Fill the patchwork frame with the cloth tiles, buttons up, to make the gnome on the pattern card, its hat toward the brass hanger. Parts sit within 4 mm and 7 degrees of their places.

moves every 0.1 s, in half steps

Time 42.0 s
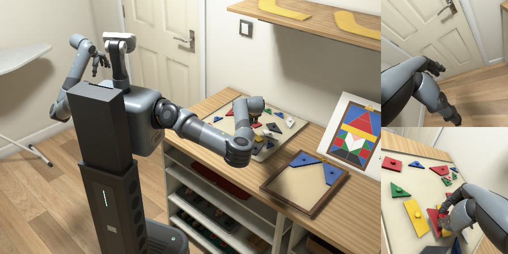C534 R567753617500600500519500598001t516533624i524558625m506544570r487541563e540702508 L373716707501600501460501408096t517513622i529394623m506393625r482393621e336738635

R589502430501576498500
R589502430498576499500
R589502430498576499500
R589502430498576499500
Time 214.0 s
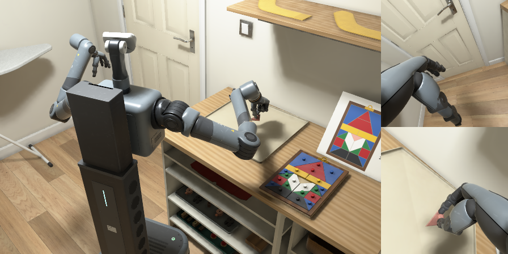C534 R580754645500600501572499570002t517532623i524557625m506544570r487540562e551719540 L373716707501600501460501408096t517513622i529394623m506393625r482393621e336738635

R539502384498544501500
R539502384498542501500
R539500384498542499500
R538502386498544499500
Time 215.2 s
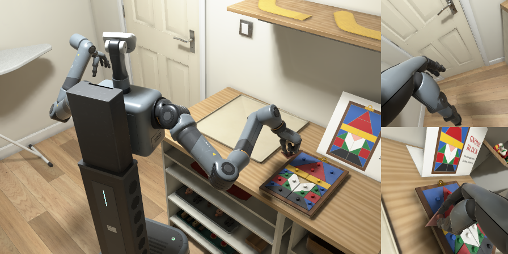C534 R605754570500600501598500479002t517532623i524557625m506544570r487540562e528724504 L373716707501600501460501408096t517513622i529394623m506393625r482393621e336738635

R537502384498544499500
R535506389498542501500
R533510397498538501500
R527516420498530499500e490500491
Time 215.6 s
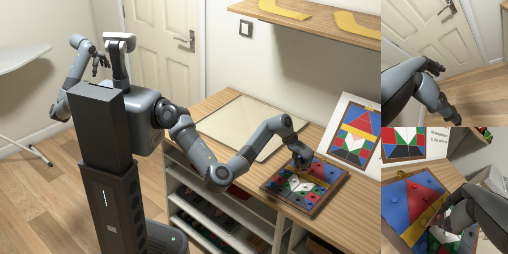C534 R611754549500600500589500454002t517532623i524557625m506544570r487540562e523726501 L373716707501600501460501408096t517513622i529394623m506393625r482393621e336738635

R519524445498520499500
R510522471500510500500
R502516492500504500500
R500508500
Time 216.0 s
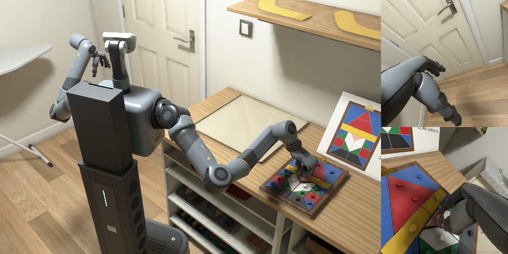C534 R614759541500600500584500445002t517532623i524557625m506544570r487540562e522726500 L373716707501600501460501408096t517513622i529394623m506393625r482393621e336738635

hold
hold
hold
R500500500499496502500
R504500499501490504500
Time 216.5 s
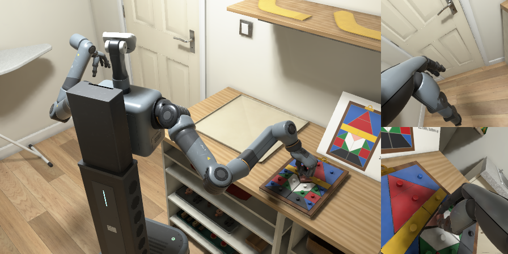C534 R614759541500600500584500446002t517532623i524557625m506544570r487540562e522726500 L373716707501600501460501408096t517513622i529394623m506393625r482393621e336738635

R505502497502490507500
R502504499
R502506501501500502500
R502508501499500502500
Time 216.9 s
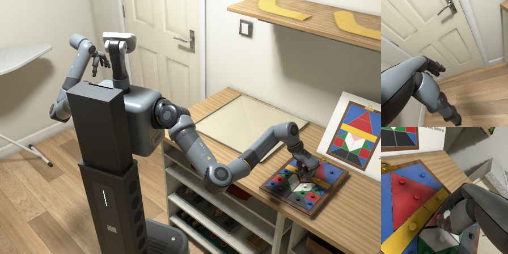C534 R615760541496600501586504450002t517532623i524557625m506544570r487540562e522726500 L373716707501600501460501408096t517513622i529394623m506393625r482393621e336738635

R500510500
R500510500
R500508500
R500506500
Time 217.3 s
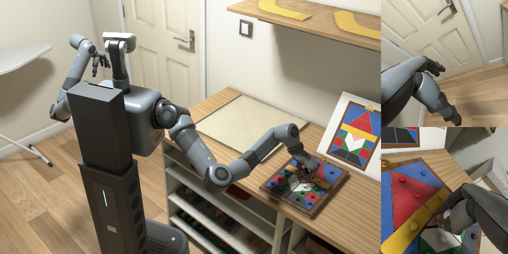C534 R615762541495600501586505450002t517532623i524557625m506544570r487540562e522726501 L373716707501600501460501408096t517513622i529394623m506393625r482393621e336738635

R498504499
R498504499
hold
R500504500
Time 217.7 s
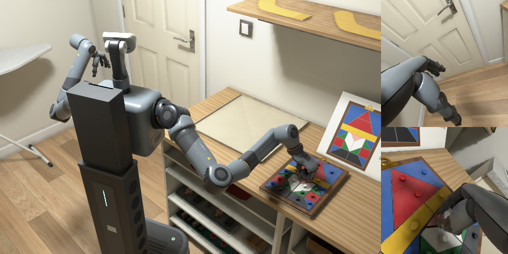C534 R614763541495600501586504450002t517532623i524557625m506544570r487540562e522727500 L373716707501600501460501408096t517513622i529394623m506393625r482393621e336738635

R500504500
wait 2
Rt500501500i500499500
R500500500t500499500i500499500
R500500500501500498500i500501500
R500498500t500498500i500502500
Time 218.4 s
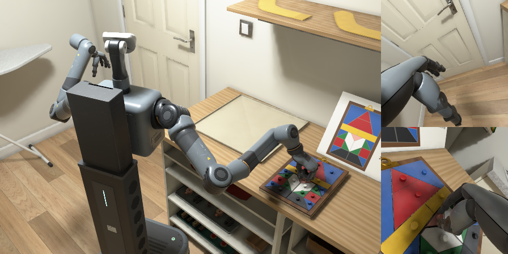C534 R615763541496600501586504450003t516531623i524558625m506544570r487540562e522727500 L373716707501600501460501408096t517513622i529394623m506393625r482393621e336738635

Rt500498500i500503500
R500496500t500497500i500503500
R500488500499500498500t500494500i501508500m500500502r500500502
R498476499t501496500m500500503r500500503
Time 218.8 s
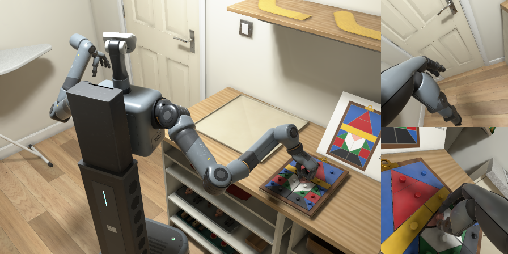C534 R615762541497600501587503450008t516528623i525562625m506544571r487540563e521727500 L373716707501600501460501408096t517513622i529394623m506393625r482393621e336738635

R493454494t500497500m500500504r500500503e500486492
R489432487r500500502e499480487
R481416478501500498500i500501500r500500502e494480484
R473410470e488484482
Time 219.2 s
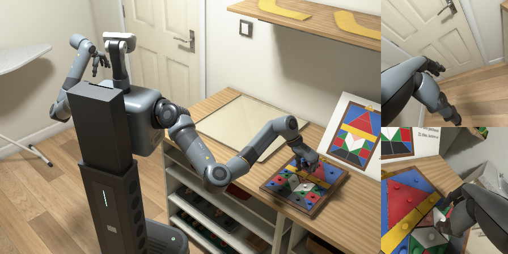C534 R612748538498600501587502450014t517525623i525567625m506544574r487540566e521723498 L373716707500600501460501408096t517513622i529394623m506393625r482393621e336738635

R466410464e484486481
R465416462e484488483
R465430460498500499500
R465446460
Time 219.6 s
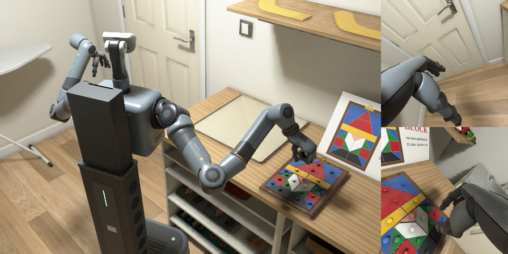C534 R605730530499600500587501450014t516525623i525568625m506544574r487540567e517721494 L373716707501600501460501408096t517513622i529394623m506393625r482393621e336738635

R466468464
R469488467500500500500
R479498476
R487500486
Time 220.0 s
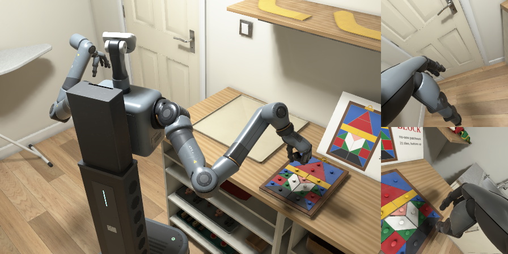C534 R598726524500600500587500450014t516525623i525568625m506544574r487540567e511723492 L373716707501600501460501408096t517513622i529394623m506393625r482393621e336738635

hold
hold
hold
hold
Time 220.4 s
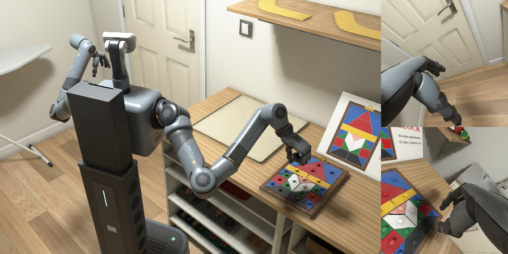C534 R597726523500600500587500450014t516525623i525568625m506544574r487540567e510723491 L373716707501600501460501408096t517513622i529394623m506393625r482393621e336738635

hold
hold
hold
hold
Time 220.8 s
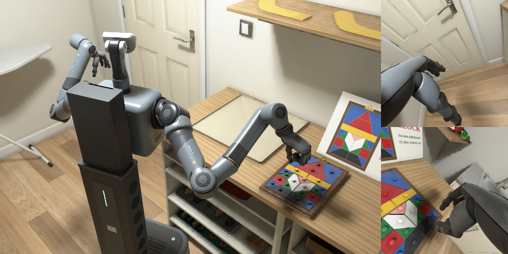C534 R597726523500600500587500450014t516525623i525568625m506544574r487540567e510723491 L373716707501600501460501408096t517513622i529394623m506393625r482393621e336738635

hold
hold
hold
hold
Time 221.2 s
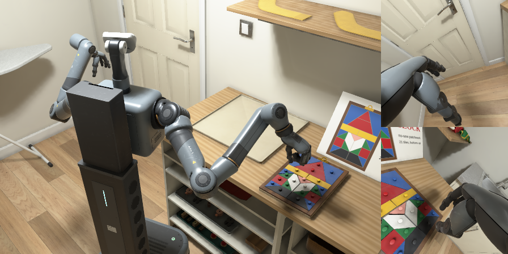C534 R597726523500600500587500450014t516525623i525568625m506544574r487540567e510723491 L373716707501600501460501408096t517513622i529394623m506393625r482393621e336738635

done
